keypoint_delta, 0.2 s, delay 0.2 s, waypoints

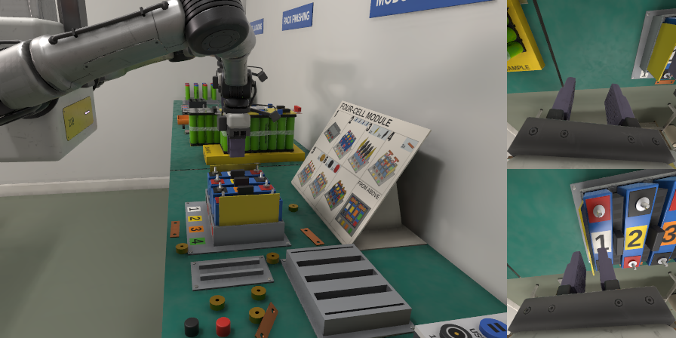R -41 258 921, 0 100 0, 23 0 -97, 22. L -70 174 1105, 0 100 0, -6 0 -100, 46. Base. Camera 1164, 1 32 95, 100 -2 0

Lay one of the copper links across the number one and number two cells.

R518473484490499507510499492 L500500500501500499500500499 B500500500
